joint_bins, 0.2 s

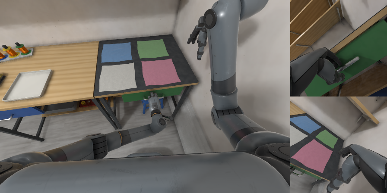R joints 34 25 -1 122 24 -115 23, 556 -252 1092, 0 0 -100, 100 0 0, 96, tips 17 -13 122, 29 106 123, 6 107 125, -18 107 121. L joints 24 1 -77 52 -65 -74 123, 530 -84 719, 72 7 -69, -69 -10 -72, 27, tips 17 -25 124, 25 -68 124, 6 -69 125, -13 -40 67. Torso joints 649. Base. Head -3 57. Camera 120 -4 1390, 54 -3 -84, -5 -100 0

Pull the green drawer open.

128 128 128 128 128 128 128 255 128 128 128 128 128 128 128 128 128 128 128 128 130 125 127 119 126 128 134 71 128 128 128 128 128 128 128 128 128 128 128 128 128 128 128 128 128 128
